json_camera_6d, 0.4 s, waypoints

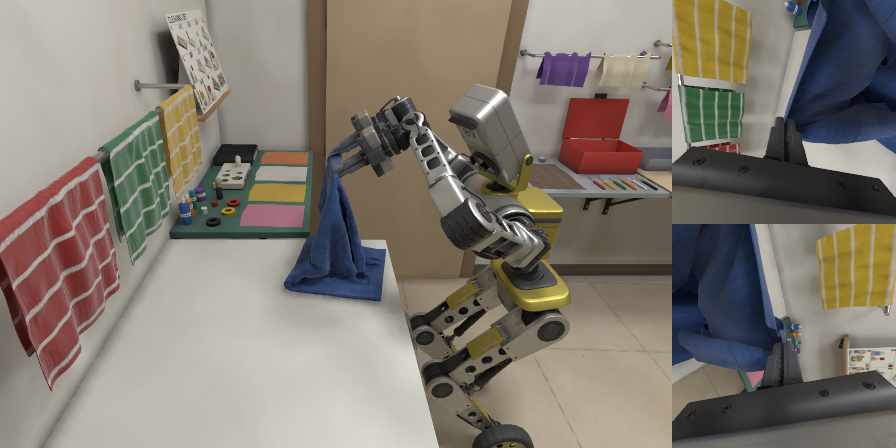R 6 -207 1211, -86 46 23, -51 -74 -43, 3. L 12 -132 1073, -86 46 22, 51 75 43, 3. Base. Camera 1526, 2 -88 -48
{"right": {"position": [0.006, -0.207, 1.211], "rotation": [0.033, 0.486, -0.873, -0.515, -0.741, -0.432], "gripper": 0.003}, "left": {"position": [0.012, -0.132, 1.073], "rotation": [-0.033, -0.477, 0.878, 0.509, 0.748, 0.426], "gripper": 0.003}, "base": [0.000, 0.000, 0.000]}

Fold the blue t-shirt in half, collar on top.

{"right": {"position": [-0.037, -0.241, 1.191], "rotation": [0.032, 0.484, -0.874, -0.408, -0.792, -0.454], "gripper": 0.000}, "left": {"position": [-0.031, -0.167, 1.054], "rotation": [-0.033, -0.478, 0.878, 0.401, 0.798, 0.450], "gripper": 0.000}, "base": [0.000, 0.000, 0.000]}
